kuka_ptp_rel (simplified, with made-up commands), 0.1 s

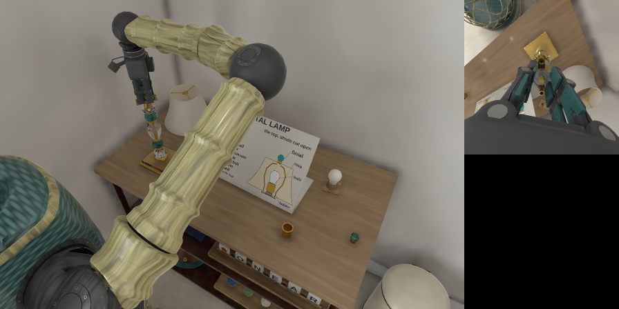R joints 116 9 81 96 116 83 -47, 626 204 321, 0 0 -100, 76 65 0, 25. Torso joints 562. Base. Camera 30 -544 943, 58 40 -71, 54 -84 -3

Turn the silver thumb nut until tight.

PTP_REL {A1 0.89, A2 -0.14, A3 -0.97, A4 -0.02, A5 0.89, A6 -0.87, A7 10.59}
GRIP(15.5)
